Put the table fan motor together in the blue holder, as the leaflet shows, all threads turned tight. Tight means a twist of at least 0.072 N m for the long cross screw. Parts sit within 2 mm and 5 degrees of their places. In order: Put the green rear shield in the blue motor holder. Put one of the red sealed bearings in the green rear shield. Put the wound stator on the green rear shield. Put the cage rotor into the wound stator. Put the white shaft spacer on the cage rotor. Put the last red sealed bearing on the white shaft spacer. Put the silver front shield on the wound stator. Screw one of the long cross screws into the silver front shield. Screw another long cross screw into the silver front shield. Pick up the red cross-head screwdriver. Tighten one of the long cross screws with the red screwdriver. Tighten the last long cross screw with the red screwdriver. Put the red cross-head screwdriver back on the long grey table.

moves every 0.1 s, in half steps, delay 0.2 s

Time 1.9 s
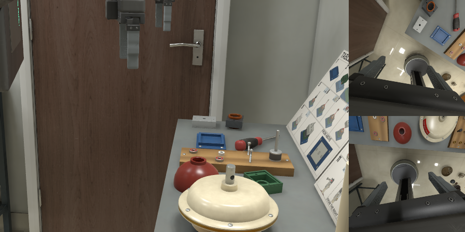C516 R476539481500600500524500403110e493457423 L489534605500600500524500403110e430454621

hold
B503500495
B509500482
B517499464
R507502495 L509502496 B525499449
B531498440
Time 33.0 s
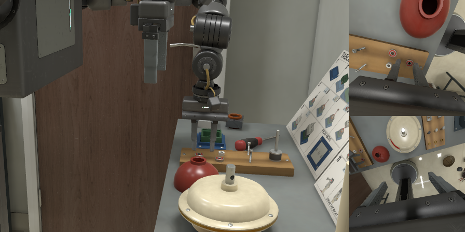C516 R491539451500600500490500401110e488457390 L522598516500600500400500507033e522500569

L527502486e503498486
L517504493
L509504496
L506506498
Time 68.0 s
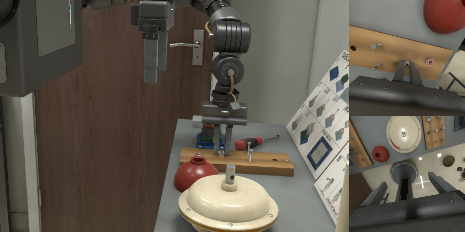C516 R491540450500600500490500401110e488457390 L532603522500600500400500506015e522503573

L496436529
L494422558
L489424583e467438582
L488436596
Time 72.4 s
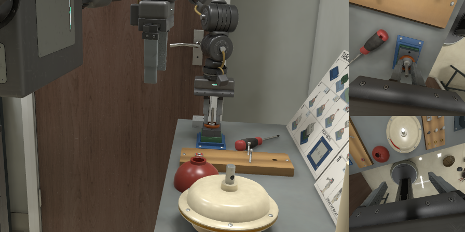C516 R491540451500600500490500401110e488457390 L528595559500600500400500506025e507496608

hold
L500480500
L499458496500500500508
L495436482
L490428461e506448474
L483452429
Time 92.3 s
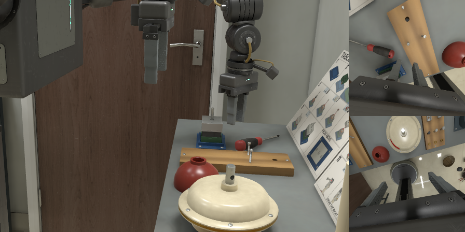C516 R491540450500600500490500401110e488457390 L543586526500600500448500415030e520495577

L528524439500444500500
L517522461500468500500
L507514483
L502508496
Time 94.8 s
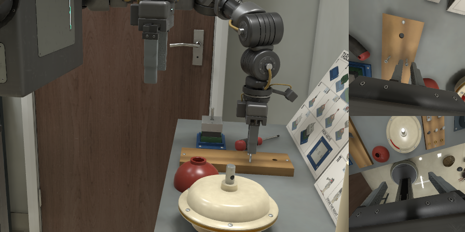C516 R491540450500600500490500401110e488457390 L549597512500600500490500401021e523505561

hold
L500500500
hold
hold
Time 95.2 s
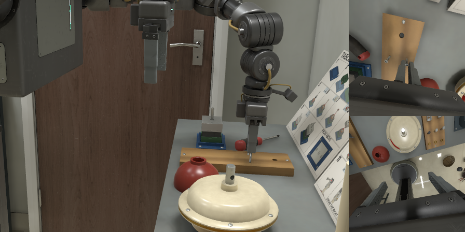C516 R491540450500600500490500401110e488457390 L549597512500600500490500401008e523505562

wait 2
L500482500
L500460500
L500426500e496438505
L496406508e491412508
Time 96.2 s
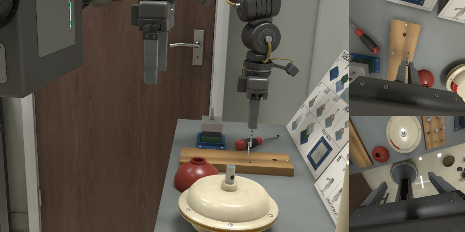C516 R491540450500600500490500401110e488457390 L547578516500600500491500400008e520487570

L461452595501488502500e461460595
L461456598501488502500e453454591
L460466601501488502500e448460590
L459476602501490502500e446476591
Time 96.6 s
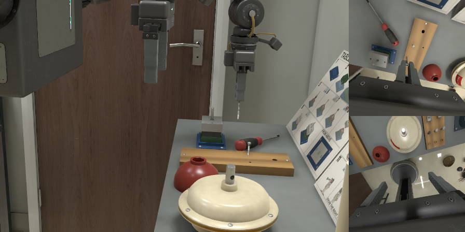C516 R491540451500600500490500401110e488457390 L539566538501600500501500400008e512477589

L460496603501490502500e447500592
L462516599500490500500e449518589
L470544579500488500500e465534566
L478564556500490500500
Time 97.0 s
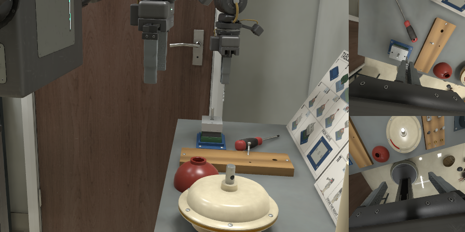C516 R491540450500600500490500401110e488457390 L532564556500600500507500400008e502476608

L489564530
L495548511500498500500
L498526501
L500512500
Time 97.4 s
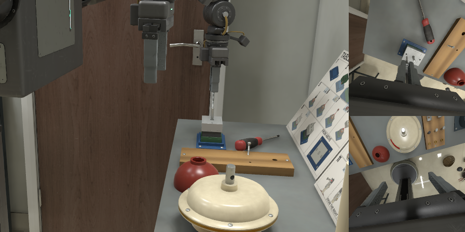C516 R491540451500600500490500401110e488457390 L528575566500600500512500401008e500484615

hold
hold
hold
hold
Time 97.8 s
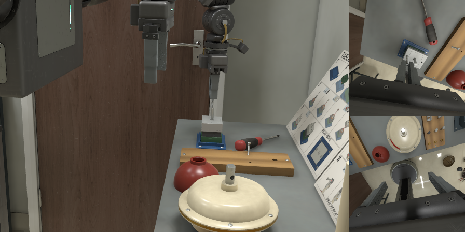C516 R491540451500600500490500401110e488457390 L528578567500600500513500401008e500485615

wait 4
L499506498
L499512498
L500512500
L500508500
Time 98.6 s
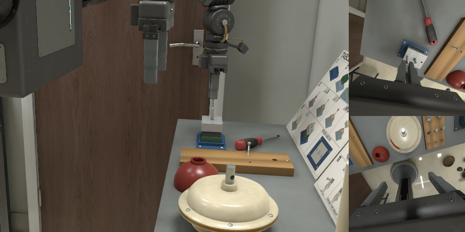C516 R491540451500600500490500401110e488457390 L528578566500600500513500401008e500485615

hold
hold
hold
L500514500
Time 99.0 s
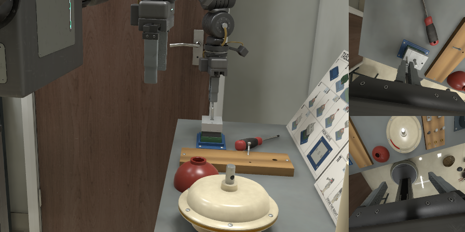C516 R491540451500600500490500401110e488457390 L528580566500600500513500401008e500486614

L500530500
L500544500
L500546500
L500538500e508518494
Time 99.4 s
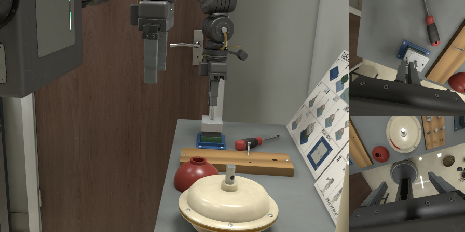C516 R491540450500600500490500401110e488457390 L528586566500600500513500401008e502489614

L500524500
L500512500
L499506498
hold
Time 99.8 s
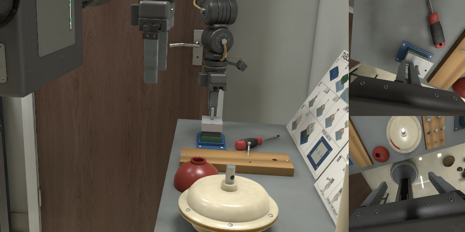C516 R491540450500600500490500401110e488457390 L528591566500600500513500401008e503492613

hold
L499502498500546500500
L499502498500592500500
L499502498500618500500
L499502498501620502500
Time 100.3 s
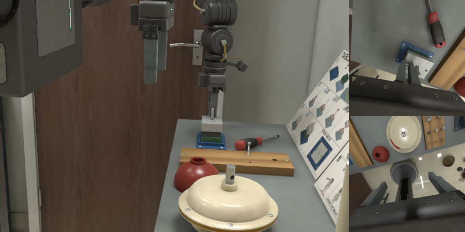C516 R491540451500600500490500401110e488457390 L528591566500600500493500400008e503492613

L499502498501622502500
L499502498500620500500
L499502498498620501500
L499502498498620501500
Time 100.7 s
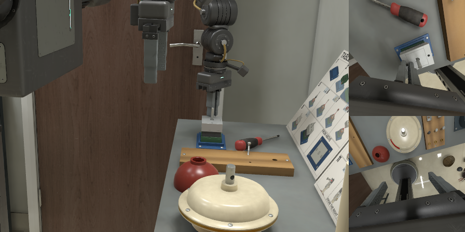C516 R491540451500600500490500401110e488457390 L528591567500600500422500438008e503492613

L499502498500620500500e499508503
L499502498500622500500
L499502498498620501500
L499502498498620501500
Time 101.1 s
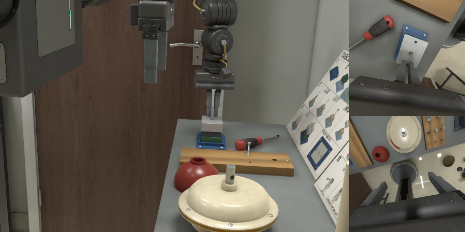C516 R491539451500600500490500401110e488457390 L528591567500600500401500516008e503492613

L499502498500620500500
L499502498500622500500e500504500
L499502498500622500500
L499502498498620501500
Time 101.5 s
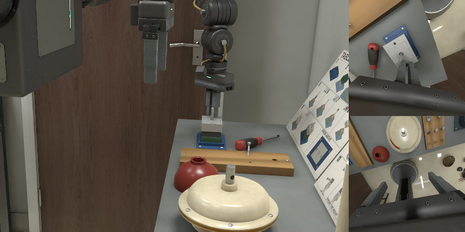C516 R491540451500600500490500401110e488457390 L528591566500600500446500584008e503492613

L499502498499620503500
L499502498501620502500
L499502498500620500500
L499502498498620501500e497508507
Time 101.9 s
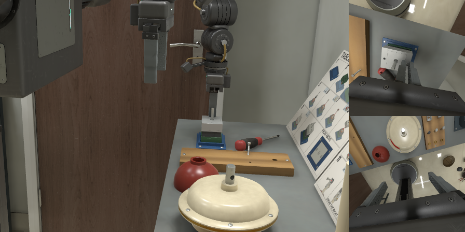C516 R491540451500600500490500401110e488457390 L528591566500600500526500597008e503491612

L499502498498620501500
L499502498498622501500
L499502498498622501500
L499502498498620501500
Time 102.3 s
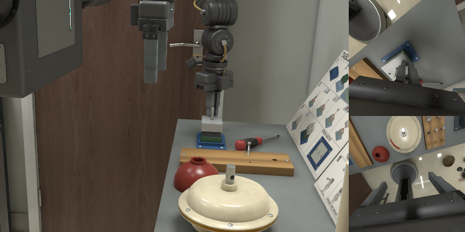C516 R491540451500600500490500401110e488457390 L528591566500600500589500546008e503492613

L499502498500620500500e499506503
L499502498500620500500
L499502498498620501500
L499502498499612503510
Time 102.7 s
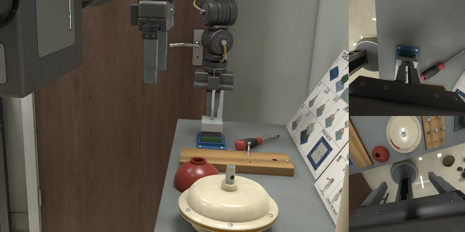C516 R491539450500600500490500401110e488457390 L528591566500600500594500465008e503492613

L499500498500574500506
L499500498500532500500
hold
hold
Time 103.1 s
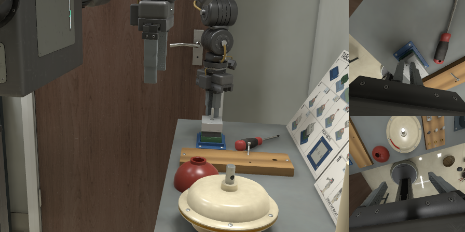C516 R491540450500600500490500401110e488457390 L528591566500600500555500416018e503492613

hold
L500500500500492500500
L500500500500454500500
L500500500500410500500e500504500
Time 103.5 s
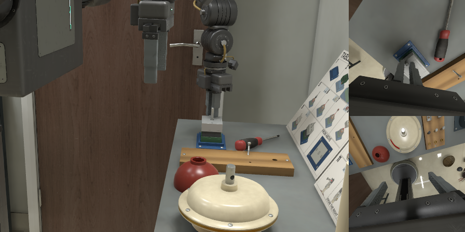C516 R491540451500600500490500401110e488457390 L528591566500600500554500416014e503492613

L500500500500386500500
L500500500500382500500
L498500501500382500500
L500500500500380500500e498506504
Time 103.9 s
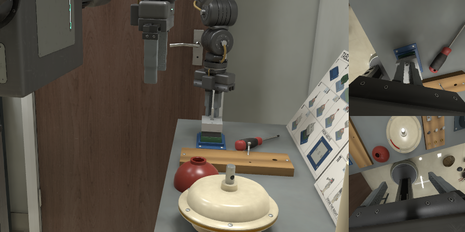C516 R491540450500600500490500401110e488457390 L528591566500600500592500462014e503493613

L500500500500382500500
L500500500502382499500
L500500500502382499500
L500498500500380500500e498506504
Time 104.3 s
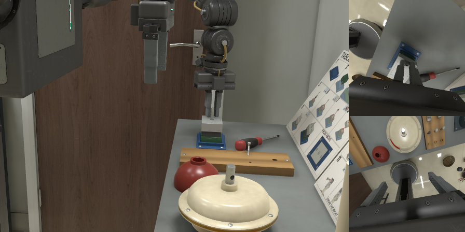C516 R491540451500600500490500401110e488457390 L528591566500600500590500543014e503495614

L500500500500380500500
L500500500500380500500
L500500500500382500500
L500498500502380499500e499504503
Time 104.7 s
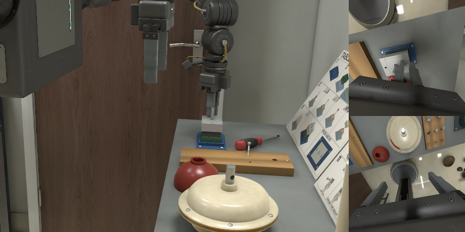C516 R491540451500600500490500401110e488457390 L528591566500600500529500596014e502497615

L500500500502380499500
L499500498500380500500
L499500498500380500500
L500500500500382500500e500496500
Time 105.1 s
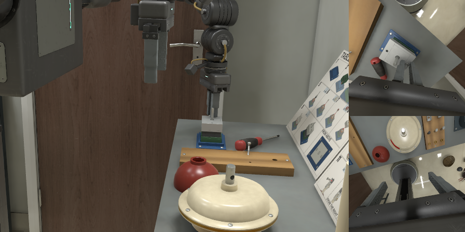C516 R491540451500600500490500401110e488457390 L528591566500600500448500585014e502499615

L500500500500382500500e503486493
L500498500500380500500
L499498498500380500500e500500500
L500500500500382500500
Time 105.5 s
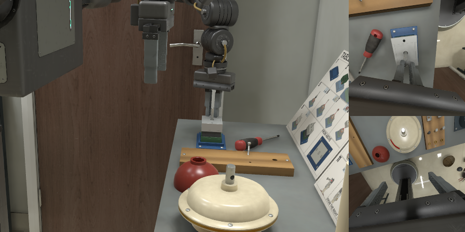C516 R491540451500600500490500401110e488457390 L528591566500600500402500519014e502498615

L500500500500382500500
L498500501500380500500e501502497
L500500500500380500500e502484496
L500500500500382500500
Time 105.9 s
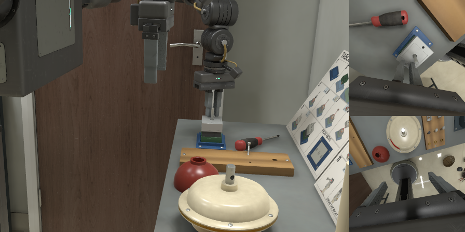C516 R491540451500600500490500401110e488457390 L528591566500600500427500432014e502499616

L499498498500382500500
L498500501500390500500e501506497
L500500500500428500500
L500500500500470500500
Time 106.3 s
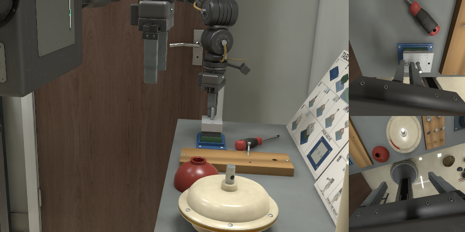C516 R491540450500600500490500401110e488457390 L528591566500600500491500400014e502499615

hold
hold
L500500500500500500486
hold
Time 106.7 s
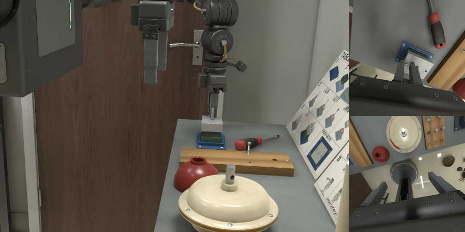C516 R491540450500600500490500401110e488457390 L528591566500600500513500401014e502499615

hold
hold
L499500498500508500500
L499500498500548500500
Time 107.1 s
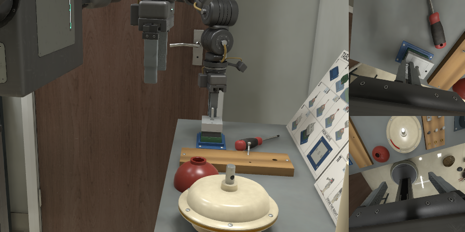C516 R491540451500600500490500401110e488457390 L528591566500600500513500401008e502499615

L499500498500590500500
L499500498500614500500
L499500498500618500500e503488493
L499500498500620500500
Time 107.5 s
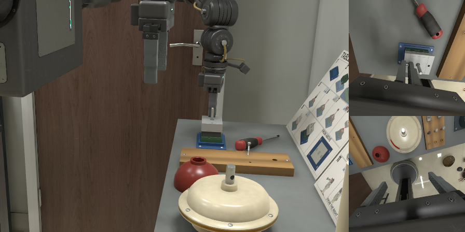C516 R491540451500600500490500401110e488457390 L528591566501600500463500407008e502498615

L499500498501620502500
L499500498501618502500
L499500498498620501500e501488497
L499500498498618501500
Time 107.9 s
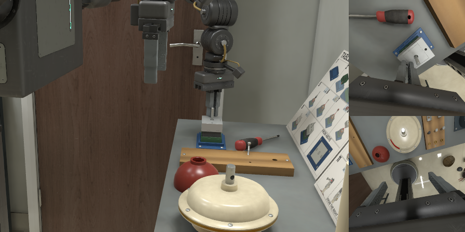C516 R491540451500600500490500401110e488457390 L528591567500600501406500465008e503497614

L499500498500618500500
L499500498500620500500
L499500498500618500500e503488493
L499500498498620501500
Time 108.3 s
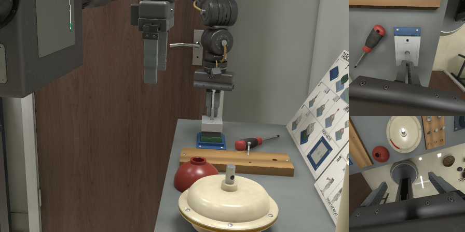C516 R491540451500600500490500401110e488457390 L528591566500600500411500546008e503495614

L499500498498620501500
L499500498500620500500
L499500498500620500500e503484493
L499500498500620500500
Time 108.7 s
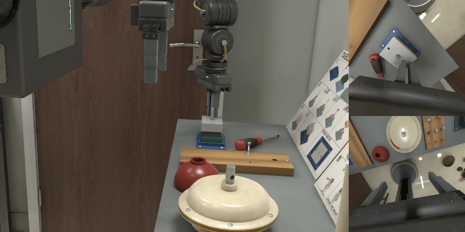C516 R491540451500600500490500401110e488457390 L528591566500600500485500599008e503493613

L499500498500618500500e499506503
L499500498500620500500
L497500499498618501500
L499500498500618500500
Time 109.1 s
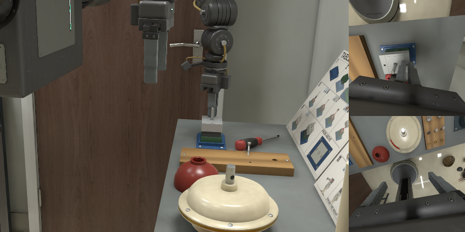C516 R491540451500600500490500401110e488457390 L528591566500600500555500583008e503492613

L499500498501618502500
L499500498501618502500e502504499
L500500500498618501500
L500500500498620501500
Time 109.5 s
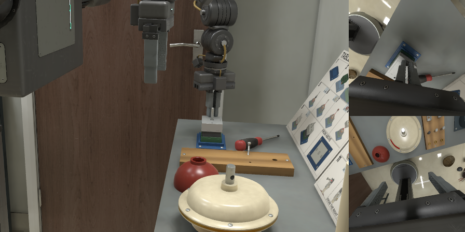C516 R491540451500600500490500401110e488457390 L528591566500600501599500516008e503492612

L500500500498618501500
L500500500500620500500
L500500500500612500510
L500500500500572500506
